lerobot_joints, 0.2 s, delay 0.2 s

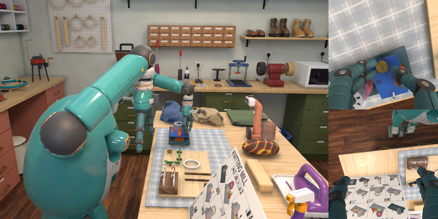R joints 119 88 -59 117 130 -112 -23, 307 -257 1218, 0 0 -100, 0 100 0, 126, tips 0 -75 146, 12 74 147, -12 74 147. L joints 84 95 -75 100 -79 80 -86, 437 441 967, 1 0 -100, -33 -94 0, 24, tips 0 21 145, 12 -20 146, -12 -20 146. Torso joints 467. Base. Camera 435 -989 1540, -9 95 -30, 100 9 1
{"right_j1.pos": 118.7, "right_j2.pos": 88.2, "right_j3.pos": -58.5, "right_j4.pos": 117.1, "right_j5.pos": 130.2, "right_j6.pos": -112.1, "right_j7.pos": -23.2, "right_grip.pos": 100, "right_thumb_x.pos": 0.0, "right_thumb_y.pos": -74.9, "right_thumb_z.pos": 145.6, "right_index_x.pos": 11.5, "right_index_y.pos": 73.7, "right_index_z.pos": 146.7, "right_middle_x.pos": -11.5, "right_middle_y.pos": 73.7, "right_middle_z.pos": 146.7, "left_j1.pos": 83.9, "left_j2.pos": 95.4, "left_j3.pos": -75.3, "left_j4.pos": 100.3, "left_j5.pos": -78.7, "left_j6.pos": 80.2, "left_j7.pos": -85.6, "left_grip.pos": 19, "left_thumb_x.pos": 0.0, "left_thumb_y.pos": 21.1, "left_thumb_z.pos": 145.0, "left_index_x.pos": 11.5, "left_index_y.pos": -20.2, "left_index_z.pos": 146.5, "left_middle_x.pos": -11.5, "left_middle_y.pos": -20.3, "left_middle_z.pos": 146.1, "t1.pos": 467.4, "forward.pos": 0.0, "left.pos": 0.0, "turn_left.pos": 0.0}

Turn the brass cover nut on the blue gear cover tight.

{"right_j1.pos": 118.5, "right_j2.pos": 88.1, "right_j3.pos": -58.6, "right_j4.pos": 117.2, "right_j5.pos": 130.1, "right_j6.pos": -112.0, "right_j7.pos": -23.3, "right_grip.pos": 100, "right_thumb_x.pos": 0.0, "right_thumb_y.pos": -74.9, "right_thumb_z.pos": 145.6, "right_index_x.pos": 11.5, "right_index_y.pos": 73.6, "right_index_z.pos": 146.7, "right_middle_x.pos": -11.5, "right_middle_y.pos": 73.6, "right_middle_z.pos": 146.8, "left_j1.pos": 85.4, "left_j2.pos": 95.1, "left_j3.pos": -77.6, "left_j4.pos": 99.7, "left_j5.pos": -78.3, "left_j6.pos": 79.8, "left_j7.pos": -35.3, "left_grip.pos": 21, "left_thumb_x.pos": 0.0, "left_thumb_y.pos": 22.6, "left_thumb_z.pos": 145.1, "left_index_x.pos": 11.5, "left_index_y.pos": -20.7, "left_index_z.pos": 146.5, "left_middle_x.pos": -11.5, "left_middle_y.pos": -20.9, "left_middle_z.pos": 146.1, "t1.pos": 468.0, "forward.pos": 0.0, "left.pos": 0.0, "turn_left.pos": 0.0}
